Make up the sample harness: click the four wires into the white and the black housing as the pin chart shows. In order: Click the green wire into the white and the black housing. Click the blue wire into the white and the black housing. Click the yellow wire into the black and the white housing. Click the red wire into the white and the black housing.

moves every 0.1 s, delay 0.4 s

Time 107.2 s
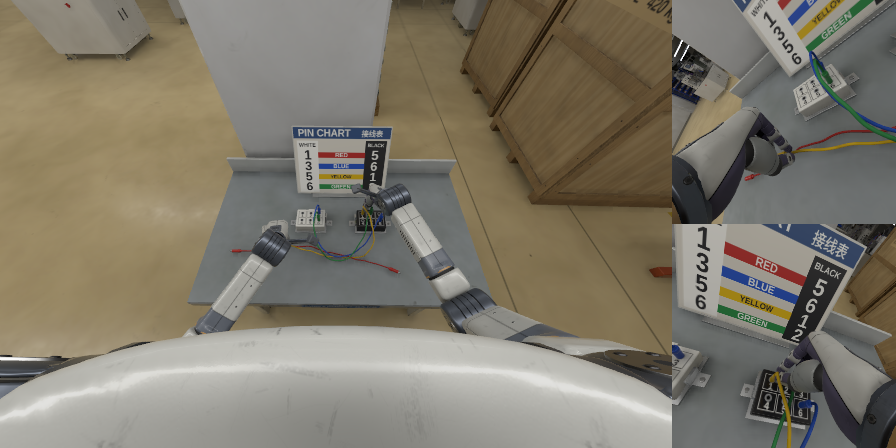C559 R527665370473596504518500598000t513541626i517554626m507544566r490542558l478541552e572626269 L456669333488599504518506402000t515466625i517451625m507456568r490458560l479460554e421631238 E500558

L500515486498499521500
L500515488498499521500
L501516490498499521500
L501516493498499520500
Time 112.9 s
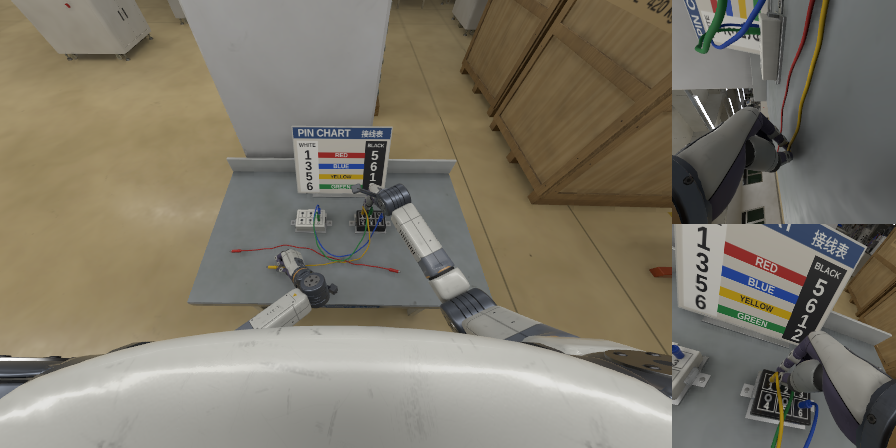C559 R527665370473596504518501598000t513540626i517554626m507544566r490542558l478541552e572626269 L453684318426567506501510400000t512461625i516446626m507456569r491460561l479460555e428633237 E500558

Lm500500501
Lr500500501
hold
hold
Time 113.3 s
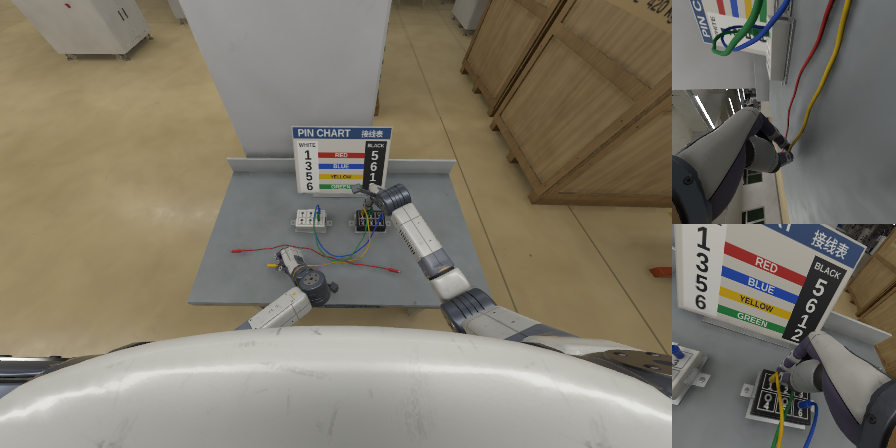C559 R527665370473596504518501598000t513540626i517554626m507544566r490542558l478541552e572626269 L453680318426567506501510400000t512463625i516447626m507456567r490459559l478459554e428633237 E500558

L505482489
L510464479
L515452472e497499486
L516451474500500499500e501500490
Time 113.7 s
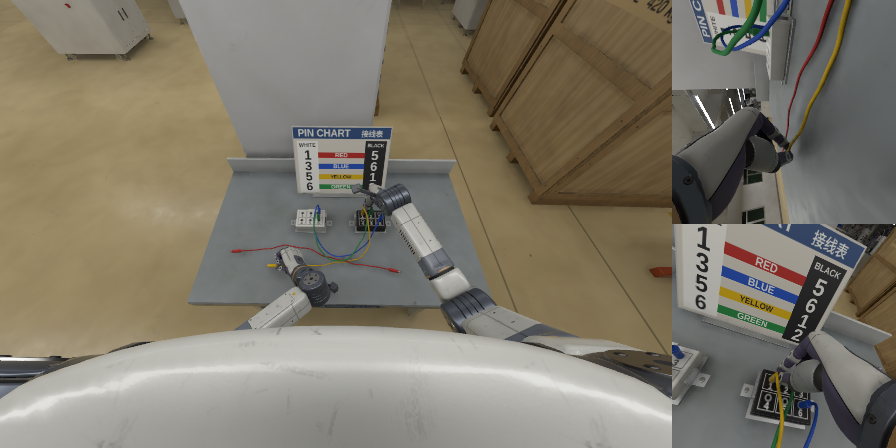C559 R527665370473596504518500598000t513540626i517554626m507544566r490542558l478541552e572626269 L453680319426567506501510400000t512462625i516446626m507456568r490459560l478460555e428633237 E500558

L515453480500500493500e502500491
L514456486500499486500e507501485
L513458491501499482500t503491498i502510497m500500499e510501486
L513460495501499480500t503490497r500499499l501500499e512502490
